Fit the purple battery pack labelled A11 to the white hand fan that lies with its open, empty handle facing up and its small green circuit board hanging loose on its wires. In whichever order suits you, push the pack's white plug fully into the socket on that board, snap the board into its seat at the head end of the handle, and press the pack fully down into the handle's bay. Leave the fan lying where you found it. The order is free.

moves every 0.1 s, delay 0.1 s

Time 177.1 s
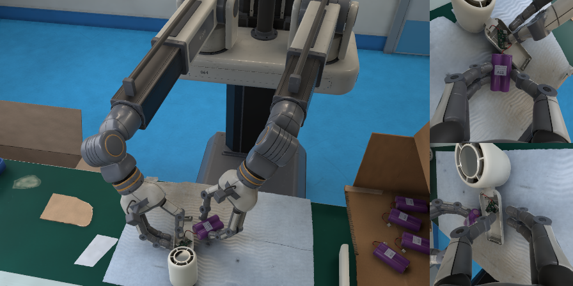C544 R473683368548584475413547488015t500483646i512515647m488516647e452629407 L494681374447584486443477579030t500523645i512477646m488475646e536628406

R501497501503500502500t500505499 L500496500502500500500
R501496500505500501500t500504499 L500495498505500501500
R500495498507500501500 L501493497507500501500
R500494497508500501500t500498500 L501492496508500501500
R501493497509500501500t500496501 L501492497509500500500
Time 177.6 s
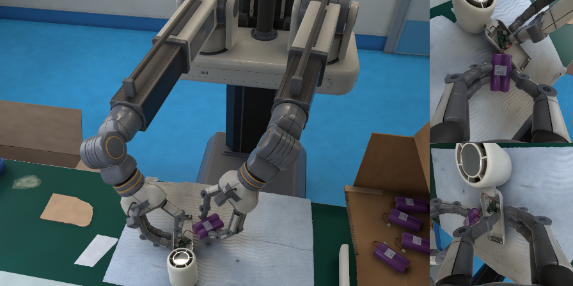C544 R473682367547586480412546491011t500488645i512515647m488516647e453627403 L494679374447584491443472577029t500523645i512477646m488475646e536626402

R501493497509500501500 L500492497509500500500
R500493497508500501500 L500492497508500501500
R498491499505500500500t500498500 L501494498505500501500
R495490501502501500500 L501497499
R493492504503506502500
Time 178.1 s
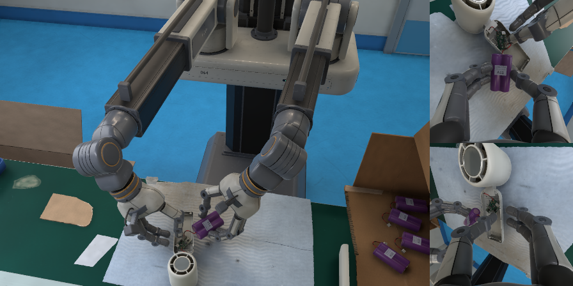C544 R473678366546588493411546498015t500484646i512515647m488516647e453623394 L494676372446584503443461572029t500523645i512477646m488475646e536624394

R493495506504512505500
R494496507505514506500
R495496506505513505500
R497497504503508503500
hold
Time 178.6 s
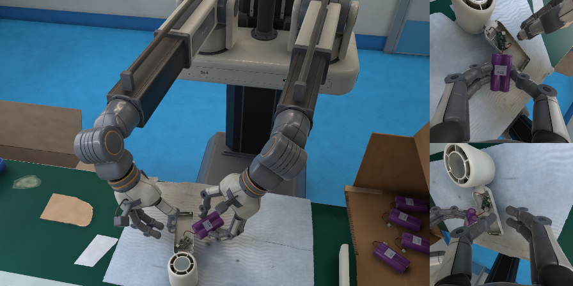C544 R469676368538592492410539519015t500483645i512515647m488516647e454619398 L494676372446584503443461572029t500523645i512477646m488475646e536624393

hold
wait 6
L501498502
hold
hold
hold
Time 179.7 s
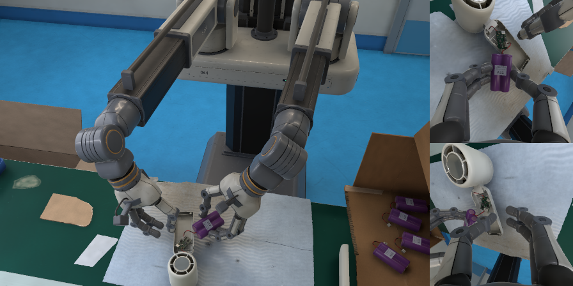C544 R469676369538592491410538520015t500483645i512515647m488516647e454619398 L494676372446584503443461572029t500523645i512477646m488475646e536624394

L500495501499501498500
L499492500499502495500
L499491499498503495500
L500493499498504496500
L500494499498505497500
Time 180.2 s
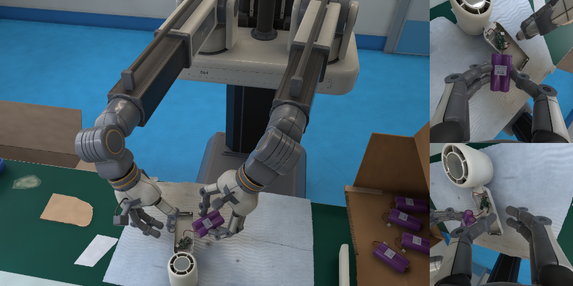C544 R469676369538592491410538520015t500483645i512515647m488516647e454619398 L494674372451587503443465574029t500523645i512477646m488475646e534621393

L500495498497505497500
L501495498497505497500
L502495499497505497500
L501496499497505497500
L501496498497505497500
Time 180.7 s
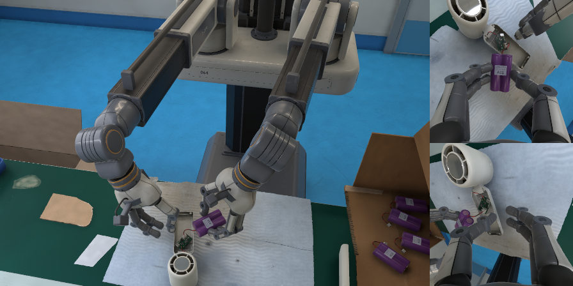C544 R469676369538592491410538520015t500483645i512515647m488516647e454619398 L494672371456590503448472581029t500523645i512477646m488475646e531618392

L501495498498504498500
L501496499498503498500
L500497500
hold
hold
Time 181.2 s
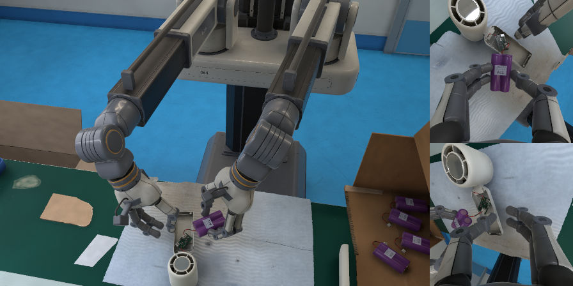C544 R469676369538592491410538520015t500483645i512515647m488516647e454619398 L494671370460592502452477585029t500523645i512477646m488475646e529616391

hold
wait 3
L501495499498504499500
L501491496496509497500
L502492494495512497500
L502495493496513498500
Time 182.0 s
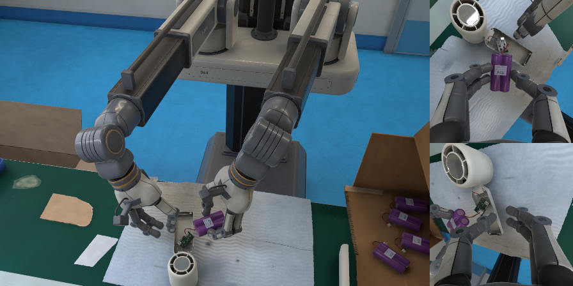C544 R469676369538592491410538520015t500483645i512515647m488516647e454619398 L495669368462593502459481589029t500523645i512477646m488475646e528614390

L502497492496514498500
L502497492496515498500t500489497m500512496
L502497492496514498500
L502497492496514498500
L501498492496514498500
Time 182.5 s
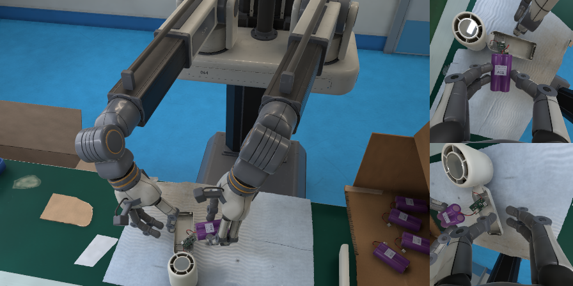C544 R469676369538592491410538520015t500483645i512515647m488516647e454619398 L496668364466594505482489598029t500523645i512478646m488475646e527612384

L500498492496514499500
L499498492496514499500
L500498492496514499500
L500498493497514500500
L500498494497512500500
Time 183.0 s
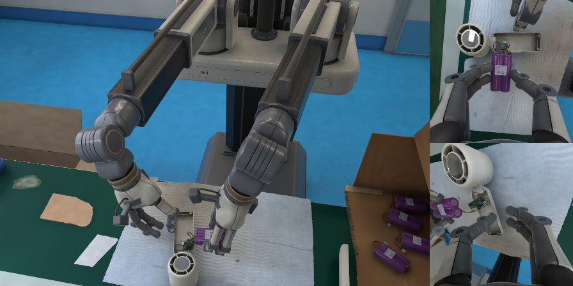C544 R469676369538592491410538520015t500483645i512515647m488516647e454619398 L495668359470595506508496600029t500523645i512478646m488475646e524612379

L500498495497509500500
L500498496498507500500
L500498498499504500500
hold
hold
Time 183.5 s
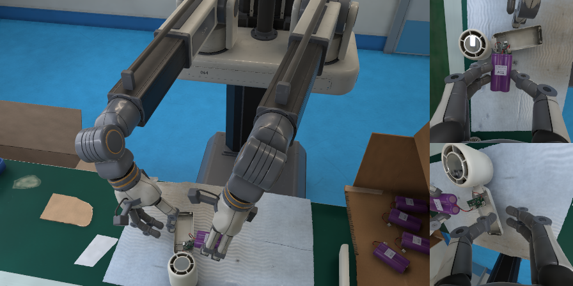C544 R469676369538592491410538520015t500483645i512515647m488516647e454619398 L495668357471595508522499598029t500523645i512478646m488475646e523611375

hold
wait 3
L502500501500500505500
L504502501499500511500
L506505500499500514500
L505506500499500515500
